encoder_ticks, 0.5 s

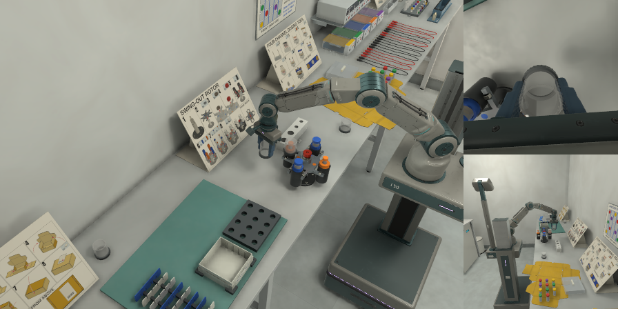R joints 50 48 -18 69 14 65 -55, 375 -552 955, -1 -1 -100, -24 -97 1, 48. Torso joints 512. Base. Camera 1440 39 2083, -59 -42 -69, -57 82 -1
2617,2590,1840,2836,2210,2783,1422,48,512,0,0,2048

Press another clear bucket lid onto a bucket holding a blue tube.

2543,2373,1884,3109,2137,2717,1273,41,512,0,0,2048
